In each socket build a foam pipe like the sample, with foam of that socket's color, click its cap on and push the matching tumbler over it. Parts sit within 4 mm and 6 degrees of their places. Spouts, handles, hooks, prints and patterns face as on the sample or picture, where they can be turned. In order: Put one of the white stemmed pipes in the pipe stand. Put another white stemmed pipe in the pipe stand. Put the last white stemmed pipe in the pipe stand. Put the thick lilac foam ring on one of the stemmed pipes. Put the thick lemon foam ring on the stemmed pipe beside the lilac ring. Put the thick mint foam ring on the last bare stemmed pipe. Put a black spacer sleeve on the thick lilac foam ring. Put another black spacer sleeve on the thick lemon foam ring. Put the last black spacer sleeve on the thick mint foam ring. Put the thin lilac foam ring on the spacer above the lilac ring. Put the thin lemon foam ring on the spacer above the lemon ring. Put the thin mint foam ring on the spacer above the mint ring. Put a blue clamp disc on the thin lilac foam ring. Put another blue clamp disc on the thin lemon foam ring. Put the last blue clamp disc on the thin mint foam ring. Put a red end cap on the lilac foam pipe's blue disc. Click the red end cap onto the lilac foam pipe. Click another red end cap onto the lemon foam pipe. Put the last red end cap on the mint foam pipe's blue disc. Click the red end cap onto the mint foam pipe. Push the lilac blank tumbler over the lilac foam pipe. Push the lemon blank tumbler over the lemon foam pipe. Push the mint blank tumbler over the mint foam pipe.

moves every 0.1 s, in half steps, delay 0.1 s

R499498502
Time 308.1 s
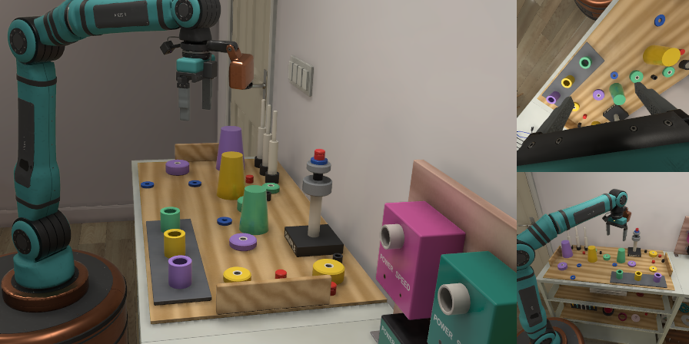C519 R468581577500600500532500595110

B501496500
B502485500
B504469500
B507454500
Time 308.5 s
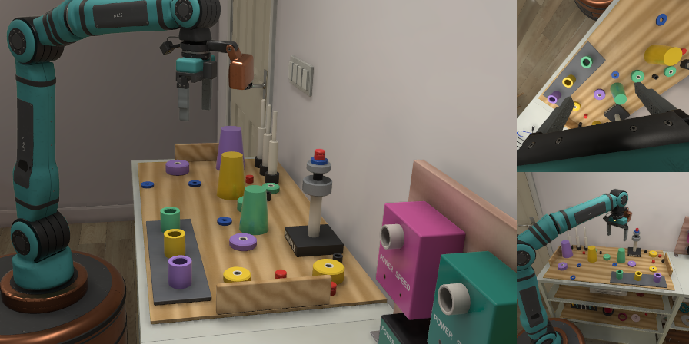C519 R468580575500600500531500595110

B509444499
B509439499
B509439499
B508443500
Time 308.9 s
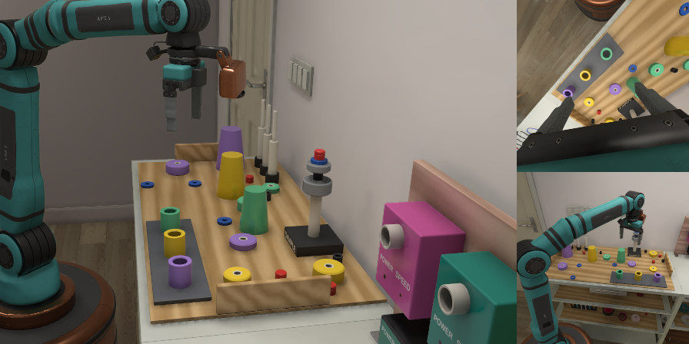C519 R464581554500600500532500595110

B507453500
B505466500
B503481499
hold
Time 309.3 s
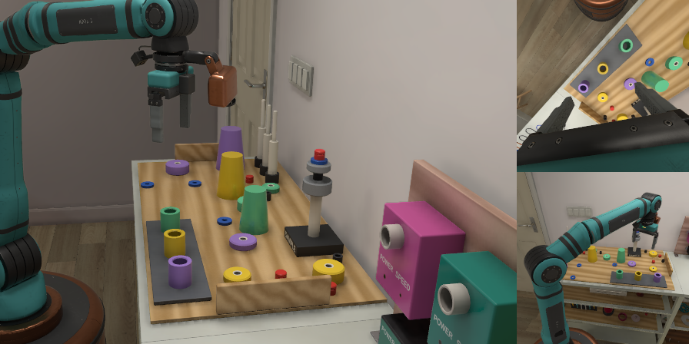C519 R460581533500600500532500595110

hold
hold
hold
hold
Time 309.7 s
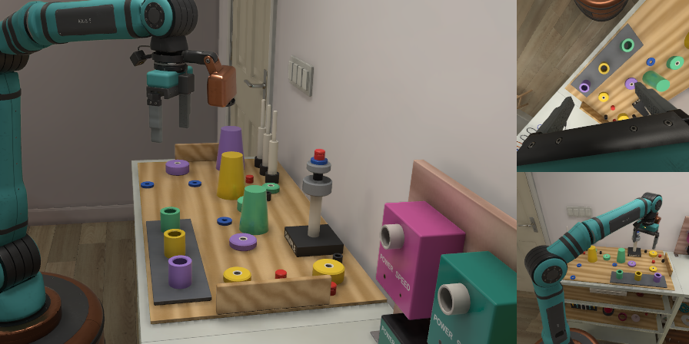C519 R460580533500600500532500595110

hold
hold
R509500525500506500460
R520500551500512500460
R536504586500520500460
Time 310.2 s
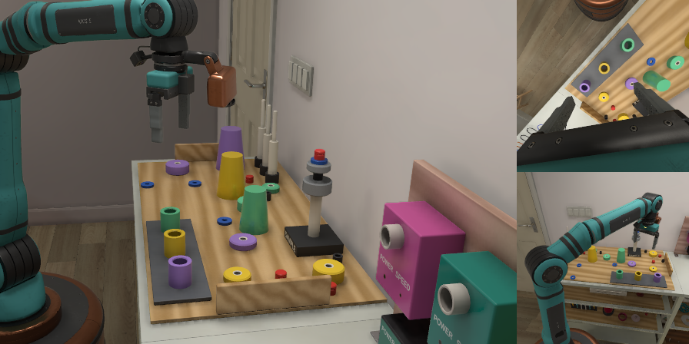C519 R460581533500600500532500595095

R546504608500524500460
R553506625500528500460
R554506630500530500479
R555506634499532498500
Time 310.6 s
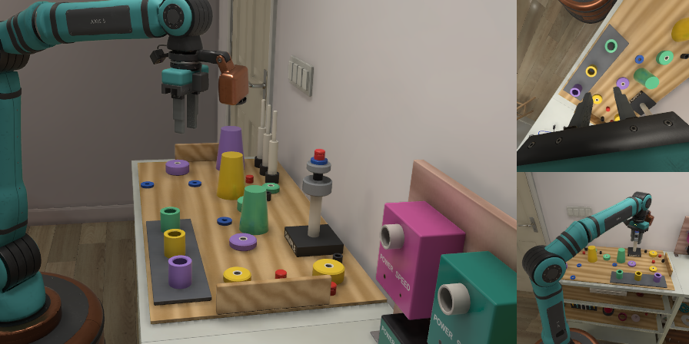C519 R467582548500600500544500590030

R555506634499532498500
R557508634501532498500
R557508632502530499500
R557508632502530499500
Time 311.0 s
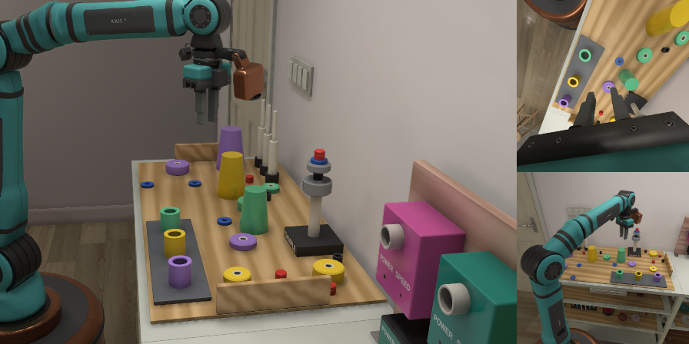C519 R475583567500600499557501582028

R557508632502530499500
R557506632502532499500
R557506632502532499500
R557506632500532500500
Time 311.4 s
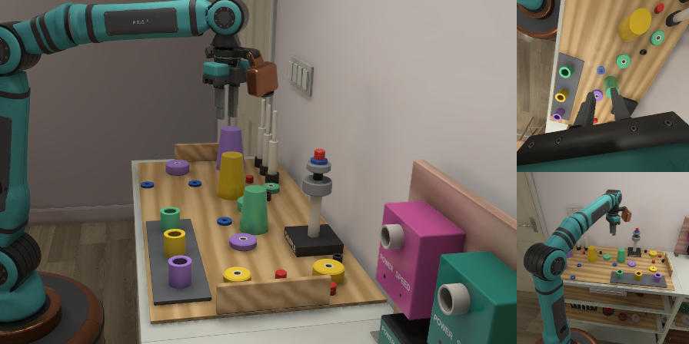C519 R486585591500600500572500570028

R557508632500530500500
R555506632500530500500
R556508630502530499500
R556506630502530499500
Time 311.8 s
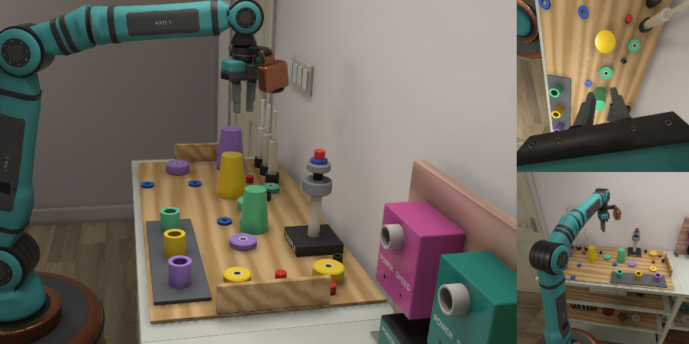C519 R495586612499600499583501556028

R556508630502530499500
R556506630502532499500
R556508630502532499500
R554508628502530499500
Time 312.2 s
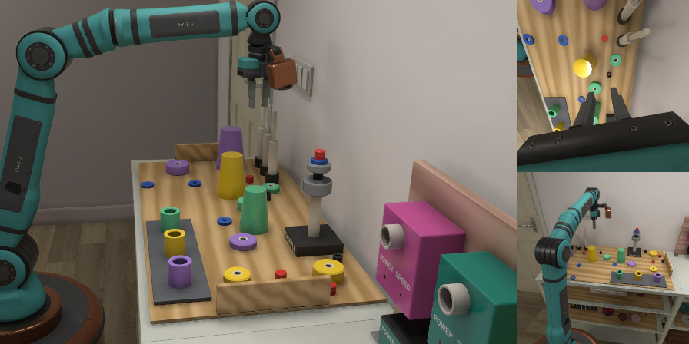C519 R505588633500600499591501541028

R552506623500528500500
R543504602500524500500
R532502578500520500500
R517500545
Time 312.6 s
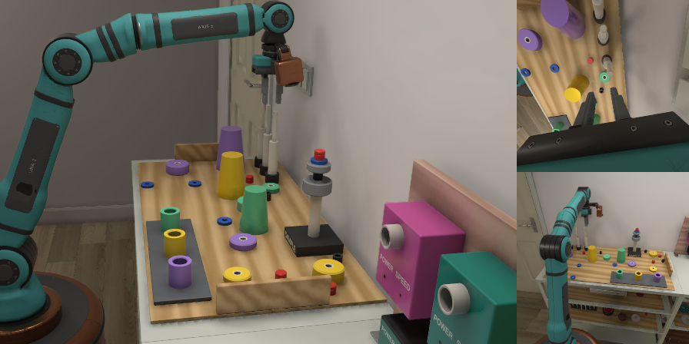C519 R513589651500600499596501527028

R506498521
hold
hold
hold
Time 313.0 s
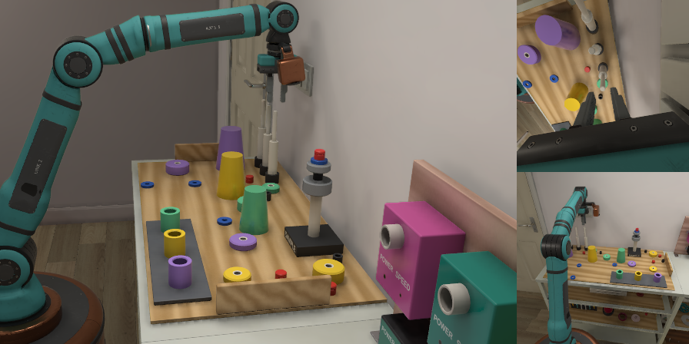C519 R516589659499600499598501520028

hold
hold
R498496499
R495494497
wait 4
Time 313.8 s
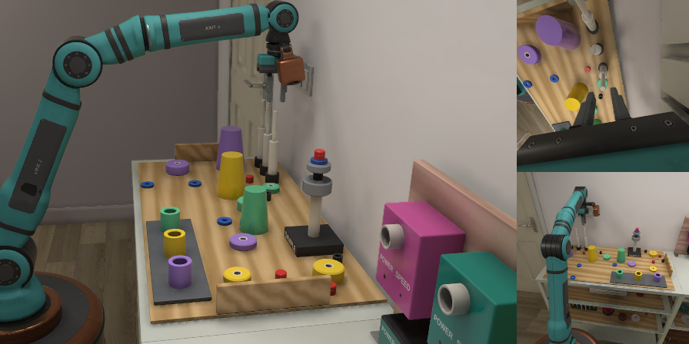C519 R516589659499600500598501520028

R497516497501500498500
R497536497
R497564497
R497580497
R497582497
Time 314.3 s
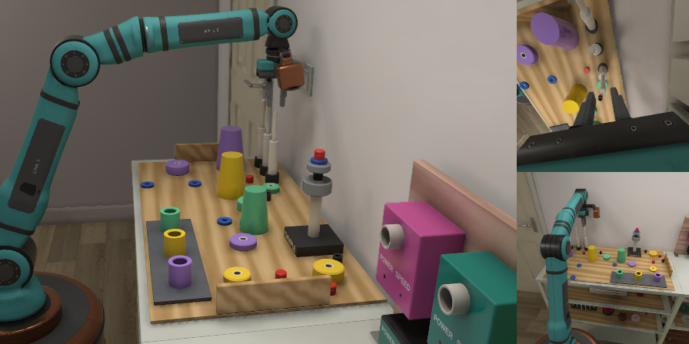C519 R516594659500600500598500520028

R495570497
R496546499
R498526499
R498512499
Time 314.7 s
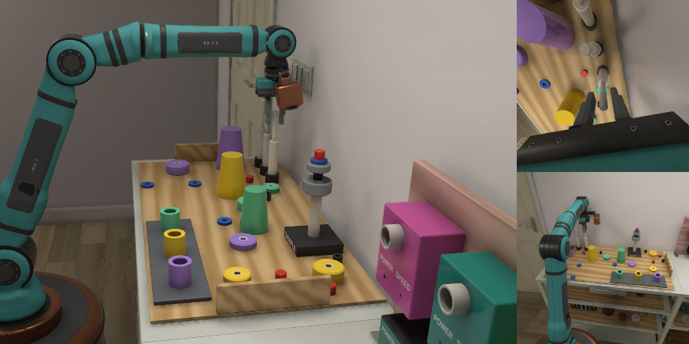C519 R516607659500600500598500520028

hold
R498498499
R498496499500500500479
hold
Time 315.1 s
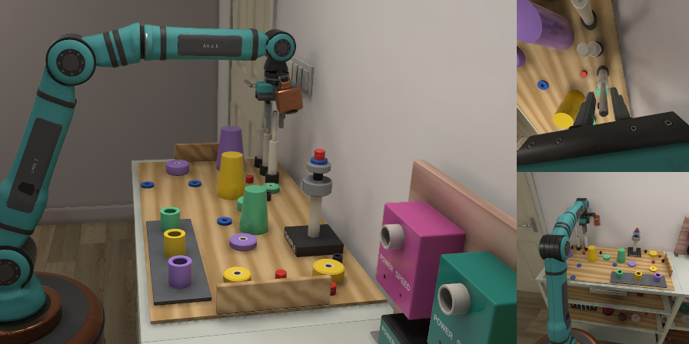C519 R516608659500600500598500520028

hold
hold
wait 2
R498472499
R498444499
